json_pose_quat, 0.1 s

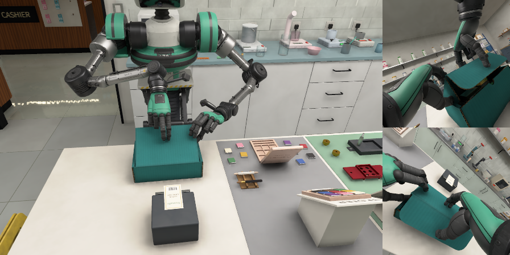R 502 -9 984, 9 0 -100, 100 3 9, 69, tips 15 3 124, 23 87 126, 6 87 125, -10 41 66, -21 39 59. L 522 96 967, 59 -58 -56, -49 29 -82, 41, tips 13 -19 124, 23 -75 125, 6 -74 125, -10 -41 65, -22 -39 58. Base. Camera 1266 3 1485, -84 9 -54, 10 99 0
{"right": {"position": [0.502, -0.009, 0.984], "rotation": [0.033, 0.697, 0.716, 0.033], "gripper": 0.069, "thumb": [0.015, 0.003, 0.124], "index": [0.023, 0.087, 0.126], "middle": [0.006, 0.087, 0.125], "ring": [-0.010, 0.041, 0.066], "little": [-0.021, 0.039, 0.059]}, "left": {"position": [0.522, 0.096, 0.967], "rotation": [0.152, -0.397, 0.788, -0.445], "gripper": 0.041, "thumb": [0.013, -0.019, 0.124], "index": [0.023, -0.075, 0.125], "middle": [0.006, -0.074, 0.125], "ring": [-0.010, -0.041, 0.065], "little": [-0.022, -0.039, 0.058]}, "base": [0.000, 0.000, 0.000]}

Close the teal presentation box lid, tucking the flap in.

{"right": {"position": [0.505, -0.009, 0.979], "rotation": [0.058, 0.695, 0.714, 0.057], "gripper": 0.059, "thumb": [0.016, 0.015, 0.124], "index": [0.024, 0.087, 0.126], "middle": [0.006, 0.086, 0.125], "ring": [-0.010, 0.041, 0.064], "little": [-0.021, 0.039, 0.057]}, "left": {"position": [0.522, 0.095, 0.968], "rotation": [0.152, -0.397, 0.788, -0.446], "gripper": 0.040, "thumb": [0.015, -0.019, 0.124], "ring": [-0.010, -0.041, 0.066], "little": [-0.021, -0.039, 0.059]}}
